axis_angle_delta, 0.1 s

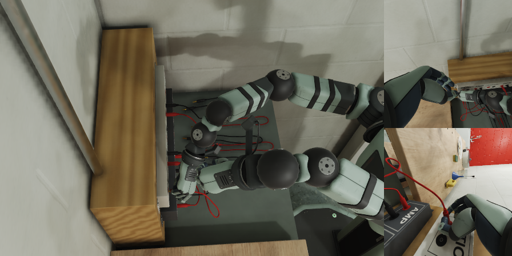R 670 -38 274, 57 2 -82, -4 100 0, 2, tips 15 28 90, 15 48 92, 5 38 53, -8 36 47. L 584 27 588, 4 -61 -79, -92 -33 20, 9, tips 13 -29 105, 18 -50 105, 3 -50 105, -10 -51 102. Base. Camera 639 380 1363, -2 -50 -87, -100 6 -1

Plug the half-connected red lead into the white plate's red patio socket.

right position: 0.2 -0.1 0.0; rotation: 0.30 -0.32 -0.90 0.2; gripper: 0.3; thumb: 0.0 -0.1 0.0; index: 0.0 0.1 0.0; middle: 0.0 0.0 0.0; ring: 0.0 0.0 0.0
left position: 0.1 0.0 -0.1; gripper: 0.9; thumb: 0.0 0.0 0.0; index: 0.0 -0.1 0.0; middle: 0.0 0.0 0.0; ring: 0.0 -0.1 0.0
base: 0.0 0.0 0.0
